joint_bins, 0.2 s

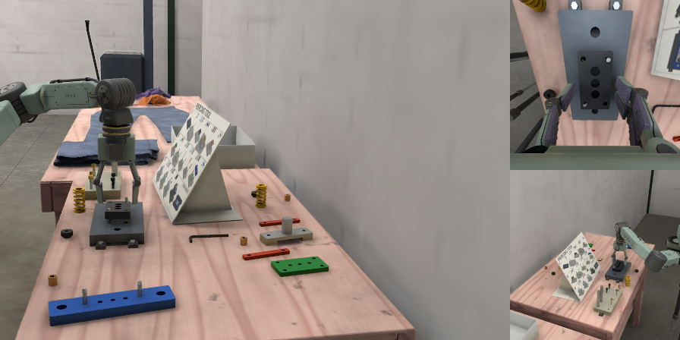R joints -70 106 69 125 -115 -97 43, 584 23 83, -1 0 -100, 98 -21 -1, 68. Torso joints 602. Base. Camera 345 -1299 497, 40 88 -25, 91 -40 4

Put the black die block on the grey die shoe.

132 133 128 130 124 132 121 59 128 128 128 128
